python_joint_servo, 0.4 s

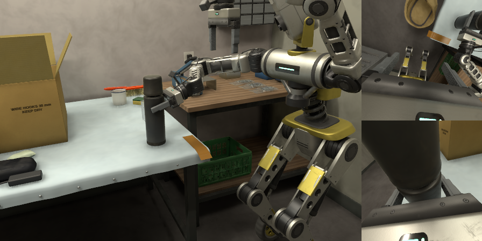R joints 74 59 -85 118 5 -64 86, 580 -252 162, 95 -9 -29, -9 -100 0, 82. L joints 143 2 -111 62 144 -102 55, 404 -6 393, 0 0 -100, 0 -100 0, 110. Torso joints 288. Camera 974 788 500, -42 -84 -34, -88 46 -5
right.servo_j([1.286, 1.031, -1.476, 2.051, 0.092, -1.114, 1.498])
right.gripper.move(0.082)
left.servo_j([2.499, 0.040, -1.945, 1.080, 2.519, -1.780, 0.961])
left.gripper.move(0.110)
torso.move(0.288)

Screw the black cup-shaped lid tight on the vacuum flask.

right.servo_j([1.370, 1.031, -1.444, 2.057, 0.310, -1.153, 1.384])
right.gripper.move(0.110)
left.servo_j([2.498, 0.103, -1.925, 1.252, 2.441, -1.589, 0.953])
